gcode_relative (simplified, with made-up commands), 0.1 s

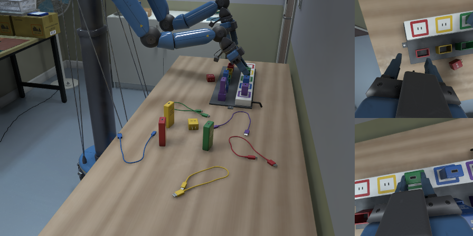R 694 -41 929, 65 -1 -76, -1 -100 0, 37. L 601 194 990, 32 -12 -94, -33 -94 0, 63. Base. Camera 726 -1571 1478, -21 85 -48, 97 24 0

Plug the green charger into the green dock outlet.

T1 G91 G1 X0.1 Y0.0 Z-3.9 A0.2 B0.4 C0.1 S0.0
